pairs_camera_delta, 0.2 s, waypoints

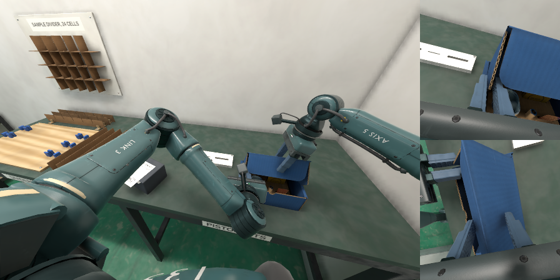R 238 77 476, -25 76 60, 21 -56 80, 50. L 124 120 506, 20 -26 94, 98 10 -18, 11. Base. Head 22 36. Camera 498, 0 -81 -58

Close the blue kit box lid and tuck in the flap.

R: position x=+0 y=+0 z=+0 rotation rx=-0.1 ry=+0.0 rz=+0.1 grip=-1 | L: position x=+0 y=+2 z=-2 rotation rx=-0.1 ry=+0.0 rz=-0.1 grip=+6 | base forward=+0 left=+0 turn_left=+0.0
